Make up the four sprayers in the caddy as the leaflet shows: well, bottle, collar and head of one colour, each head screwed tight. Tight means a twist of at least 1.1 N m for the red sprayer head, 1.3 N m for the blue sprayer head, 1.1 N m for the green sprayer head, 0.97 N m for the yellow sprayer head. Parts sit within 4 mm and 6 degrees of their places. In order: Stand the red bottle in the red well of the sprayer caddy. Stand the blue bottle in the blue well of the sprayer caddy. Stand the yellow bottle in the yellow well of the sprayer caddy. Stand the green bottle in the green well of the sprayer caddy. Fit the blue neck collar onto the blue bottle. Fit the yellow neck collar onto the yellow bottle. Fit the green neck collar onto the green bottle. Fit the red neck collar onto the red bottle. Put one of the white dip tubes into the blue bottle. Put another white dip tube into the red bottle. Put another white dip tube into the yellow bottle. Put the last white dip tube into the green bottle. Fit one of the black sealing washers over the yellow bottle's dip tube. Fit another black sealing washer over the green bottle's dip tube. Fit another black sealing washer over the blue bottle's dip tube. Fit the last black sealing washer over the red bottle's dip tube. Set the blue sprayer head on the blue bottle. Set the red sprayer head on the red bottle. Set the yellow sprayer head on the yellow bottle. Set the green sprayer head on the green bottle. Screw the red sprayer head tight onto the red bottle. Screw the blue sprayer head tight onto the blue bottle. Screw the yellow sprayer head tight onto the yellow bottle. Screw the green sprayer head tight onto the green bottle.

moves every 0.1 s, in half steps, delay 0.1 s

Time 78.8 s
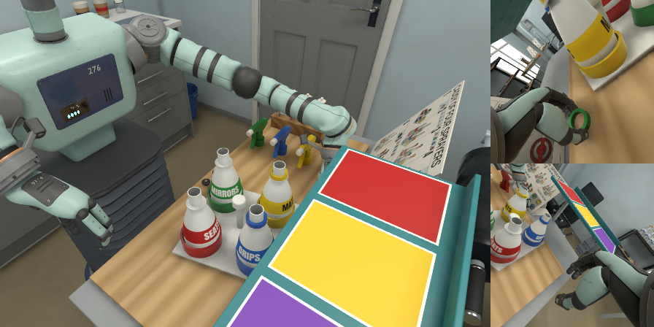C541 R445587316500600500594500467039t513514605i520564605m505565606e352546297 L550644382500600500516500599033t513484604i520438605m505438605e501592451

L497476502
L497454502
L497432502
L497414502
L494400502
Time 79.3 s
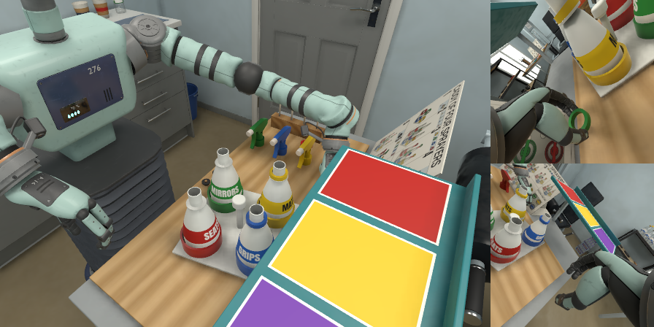C541 R445587316500600500594500467039t513514605i520564605m505565606e352546297 L550635382500600500516500599033t513484605i520438605m505439605e503589454

L482398502
L471402503
L455410504
L438416505
L426430504
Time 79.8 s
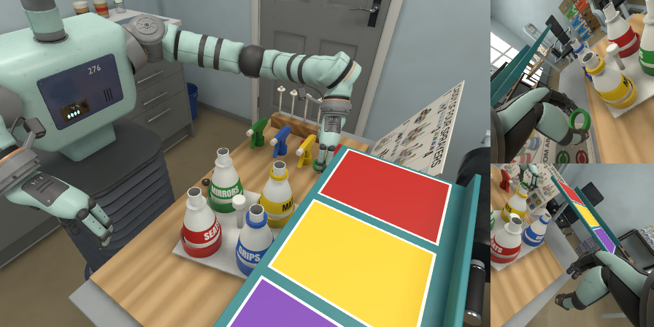C541 R445587316500600500594500467039t513514605i520564605m505565606e352546297 L544608382501600500516500599033t513484605i520438605m505439605e506580461

L417442505
L408454506
L402466505
L400478504
L398486505
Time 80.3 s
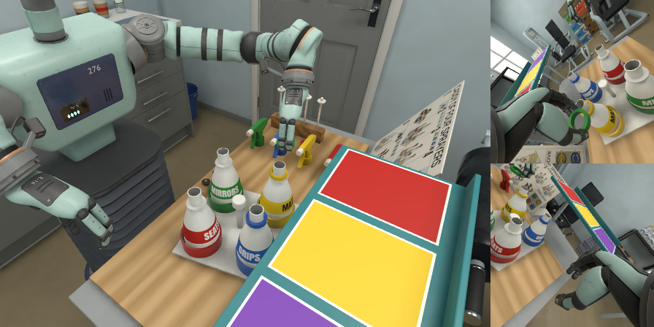C541 R445587316500600500594500467039t513514605i520564605m505565606e353546297 L521594383501600500516500599033t513484605i520438605m505439605e507574472

L398494505
L400500504
L410508505
L426516504
L452520503
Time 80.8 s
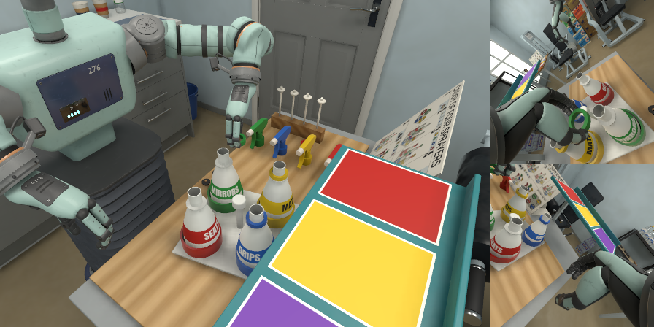C541 R444587316500600500594500467039t513514605i520564605m505565606e353546297 L494594384501600500516500599033t513484605i520438605m505439605e506573476

L475520502
L489512502
hold
hold
hold
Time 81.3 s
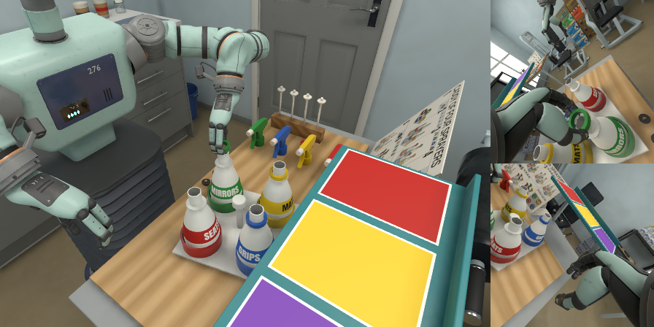C541 R445587316500600500594500467039t513514605i520564605m505565606e353546297 L487598384500600500516500599033t513484605i520438605m505439605e506575476

hold
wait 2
L502502499
L503510498
L502514499
L500514500
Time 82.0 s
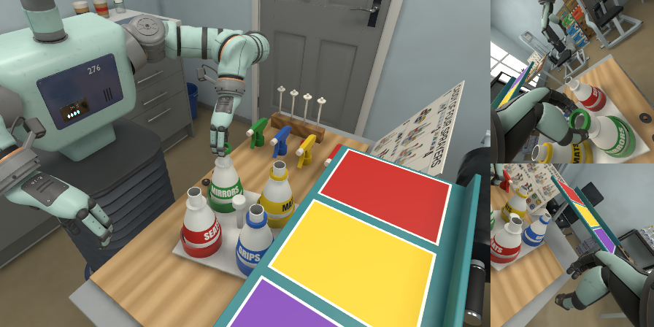C541 R445587316500600500594500467039t513514605i520564605m505565606e353546297 L488600384500600500516500599033t513484605i520438605m505439605e506576476

L498508501
hold
hold
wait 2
L498508501t500489498i500506499m500505499
L498520501
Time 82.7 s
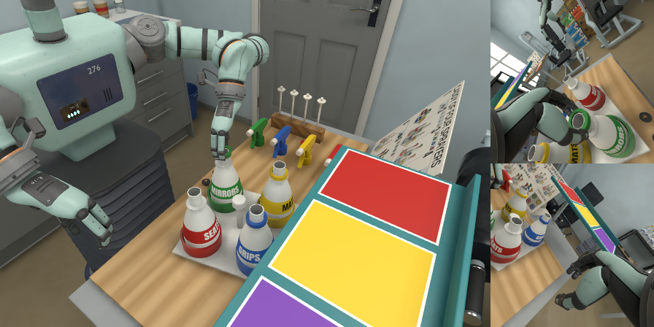C541 R444587316500600500594500467039t513514605i520564605m505565606e353546297 L488602384500600500516500599033t513484605i520438605m505439605e506577476

L499522503
L499520503
L498512501
hold
hold
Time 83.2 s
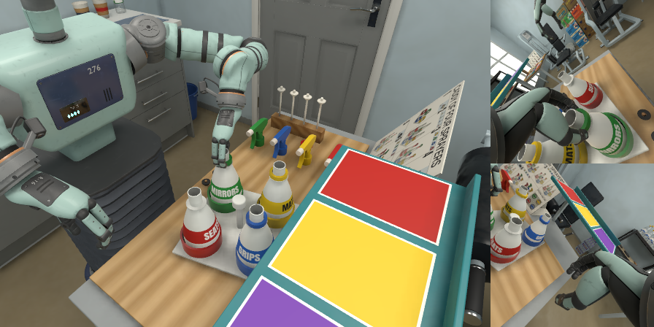C541 R445587316500600500594500467039t513514605i520564605m505565606e353546297 L488607384500600500516500599033t512484604i521439605m505439605e505581476

hold
Lt500494499i500503499m500503499
Lt501500500i500501500m500501500
Lt500501500i500499500m500499500
Lt500501500i500498500m500498500
Lt500502500i500497500m500497500
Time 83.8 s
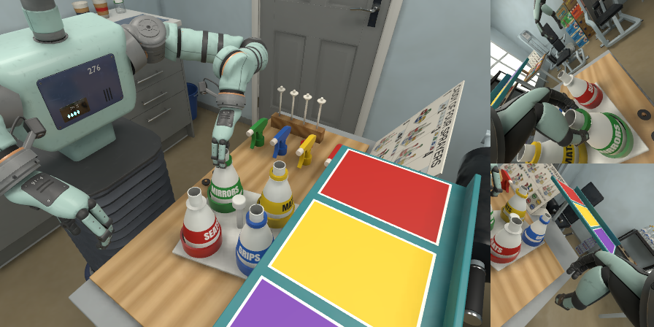C541 R445587316500600500594500467039t513514605i520564605m505565606e353546297 L488607384500600500516500599035t513486605i521438605m505438605e505581476

Lt500502500i500497500m500497500
Lt500505500i500494500m500495500
Lt500504500i499495500m500495500
Li499497500
hold
L499484503
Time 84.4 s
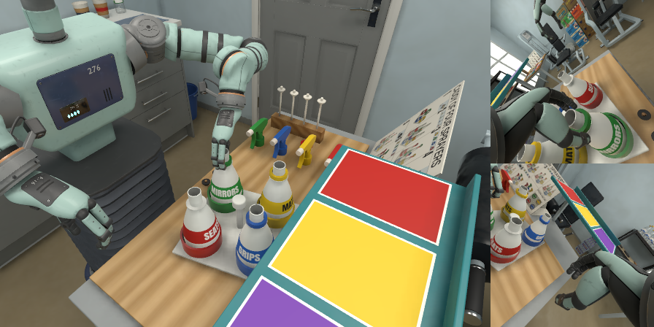C541 R445587316500600500594500467039t513514605i520564605m505565606e353546297 L488607384500600500516500599046t512490605i520431605m505431605e505581476

L499462503
L509446513500494500500
L530440535500484500500
L551450555500472500500i500499500
L565474569500458500500
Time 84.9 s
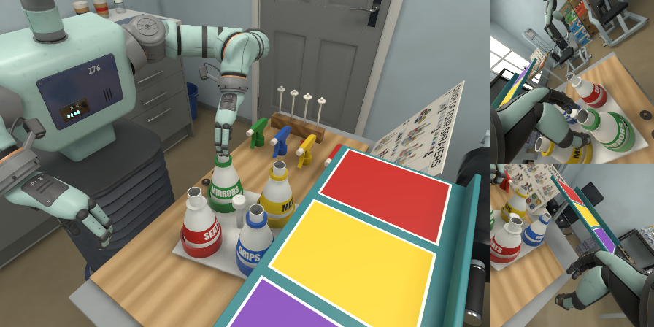C541 R445587315500600500594500467039t513514605i520564605m505565606e353546297 L491597387500600500510500599047t512491605i520431605m505431605e506573480

L573494577500450500500
L573504577500446500500
L571510575500446500500
L571516575502448499500
L570520573502450499500
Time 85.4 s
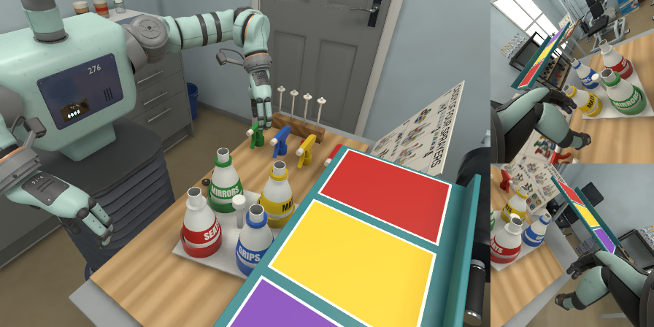C541 R445587316500600500594500467039t513514605i520564605m505565606e353546297 L511596407500600499464501593047t512491605i520430605m505431605e498564502

L569526572502450499500
L569530572500448500500
L569534572500450500500
L567542568502452499500
L564548568502452499500
